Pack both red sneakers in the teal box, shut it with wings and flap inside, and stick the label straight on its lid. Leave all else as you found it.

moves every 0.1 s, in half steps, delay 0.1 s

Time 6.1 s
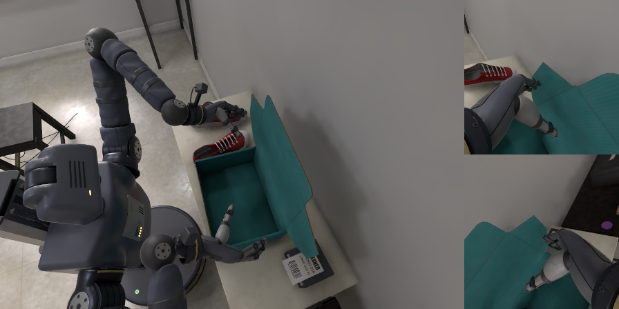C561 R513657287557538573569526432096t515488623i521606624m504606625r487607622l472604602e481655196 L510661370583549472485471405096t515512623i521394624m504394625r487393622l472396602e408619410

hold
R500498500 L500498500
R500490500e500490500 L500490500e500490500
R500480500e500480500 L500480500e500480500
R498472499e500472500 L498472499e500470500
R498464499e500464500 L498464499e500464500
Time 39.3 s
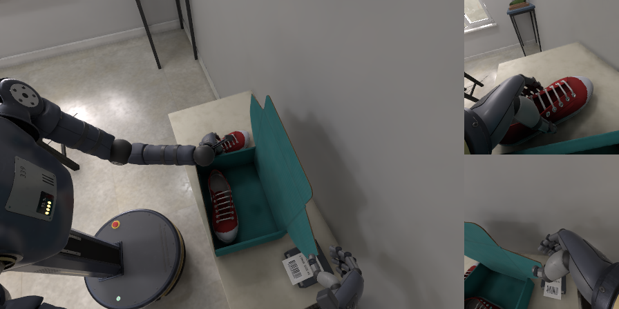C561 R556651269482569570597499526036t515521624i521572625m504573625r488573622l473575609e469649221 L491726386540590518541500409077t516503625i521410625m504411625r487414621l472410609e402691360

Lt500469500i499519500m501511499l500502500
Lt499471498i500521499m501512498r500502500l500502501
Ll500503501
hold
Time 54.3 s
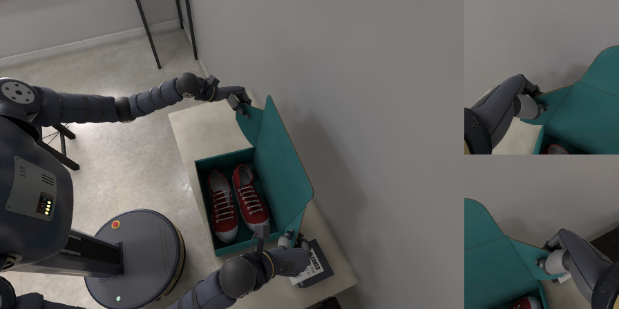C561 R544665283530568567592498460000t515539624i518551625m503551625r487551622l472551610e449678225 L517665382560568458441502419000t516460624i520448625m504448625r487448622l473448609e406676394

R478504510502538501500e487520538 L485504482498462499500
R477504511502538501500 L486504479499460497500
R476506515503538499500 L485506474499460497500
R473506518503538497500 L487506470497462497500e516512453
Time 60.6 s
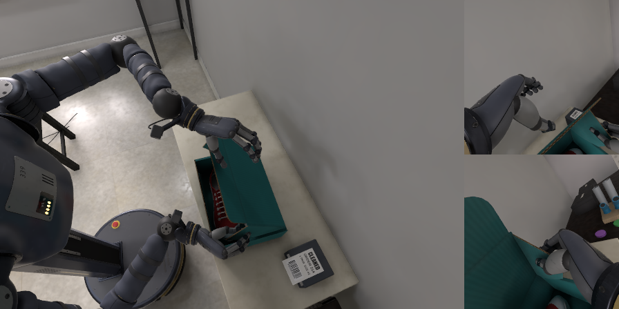C561 R513682287591512539541488409000t514540624i521553625m504552625r487550622l473549609e414696228 L507636320546575453418556509080t515501625i521406626m504406625r487406622l473407608e420628413

L468538468502504507500
L466548482497502509500
L472558491496500511500
L479566493496500511500t502506499e492530499
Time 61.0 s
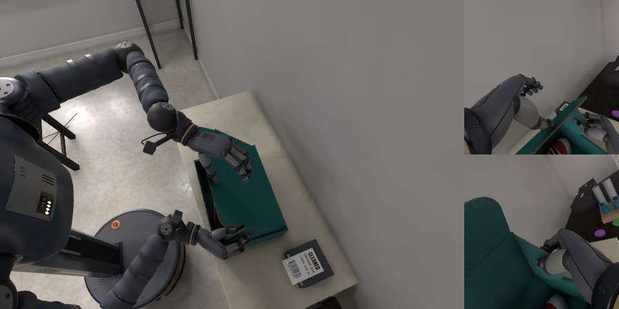C561 R513683287591513539541488410000t513540624i520553625m504552625r487549621l473549609e414696228 L501644313540578452415551512074t514495625i521406626m504406625r487406622l473407608e423631410

L491570497496500511500t501509499
L502572501496500511500t499511499
Rt505530485r501497499 L517572506497498509500t498512498
L531566508498498506500t498512498
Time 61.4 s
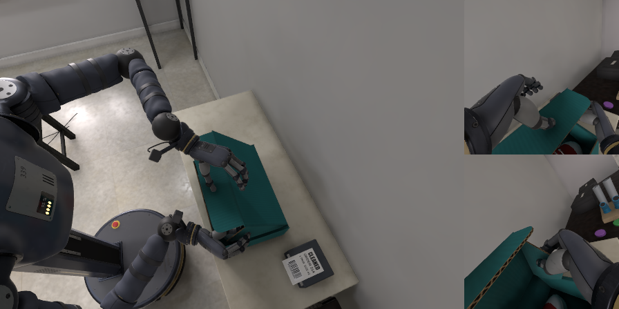C561 R513683287591513539541488410000t512539624i520552625m504551625r487549621l473549609e414697228 L500657313533580450411544511075t517496625i521406626m504406625r487406622l473407608e422636410

L541554511501500498500t496510498
L546544515502500494500
L537530514503498492500t493502499
L527518513503498492500t492499500
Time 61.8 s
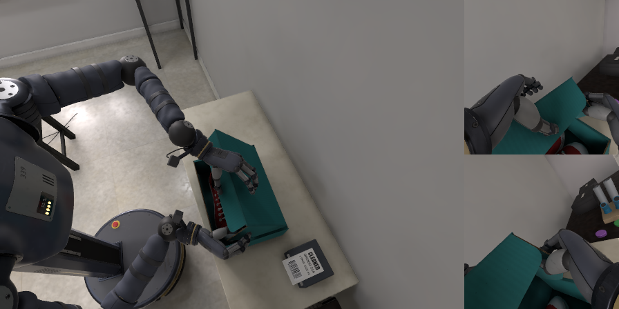C561 R514682287591513539541488410000t513540624i520553625m504552625r488549622l473549609e414696228 L508667315532580450411543512087t519508623i521406626m504406625r487406622l473407608e423641407

Rt505530485 L516508509t492496501
L508504507t491494501
Lt492493501
Lt492492501
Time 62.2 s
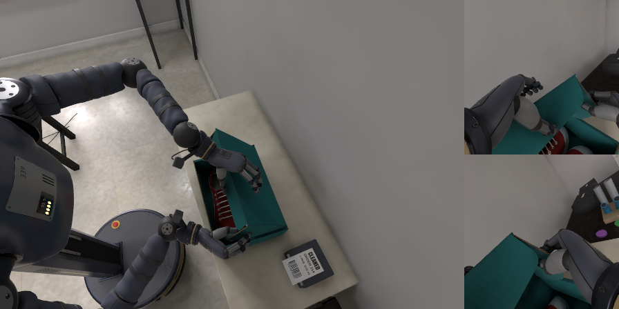C561 R514682287591513539541488410000t513540624i520553625m504551625r488549622l473549609e414696228 L510668315534580450412545512086t516507624i521406626m504406625r487406622l473407608e423642406

Lt493492500
Lt494492500
Rt506530485 Lt495492500
hold
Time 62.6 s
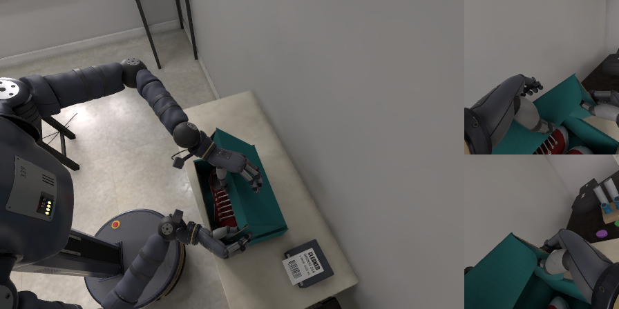C561 R514681287591512539541488410000t513540624i520553625m504551625r488549622l473549609e414696228 L510668315534580450412545512082t514503624i521406626m504406625r487406622l473406608e423643406

Lt495493500
hold
L503502505499500502500t496494501
L501502504497498509500t497494501e505480504
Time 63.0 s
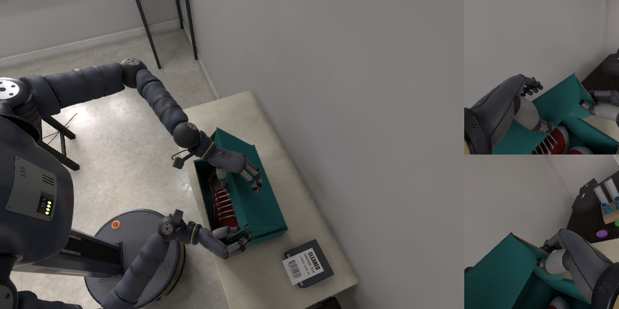C561 R514681287591512539541488410000t514540624i520553625m504551625r488549622l473549609e415696228 L510668315534580450411545512079t513501624i521406626m504406625r487406622l473406608e423643406

L498504506494498519500
L494506504494498525500t498496501
L494508506493498529500t499497500
L492510506492496531500
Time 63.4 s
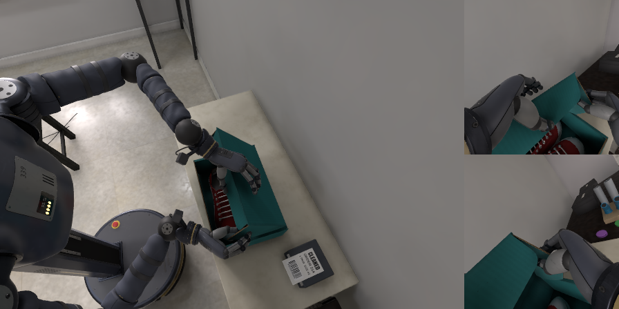C561 R514681287591512539541488410000t514540624i520553625m504551625r488549622l473549609e414696228 L508669315522582447405531509077t513498625i521406626m504406625r487406622l473406607e425637407

Rt503516494i500490496m500497498r500499499 L492508504491496528500t499499500
Rt500501500i500499500m500499500r500499500 L495506503492498523500
R494506498t500499500i500501500m500502500r500502500l500502500 L497504503497500516500t499500500
R492508497t500498500i499503500m500503500r500503500l500503500 Lt499500500
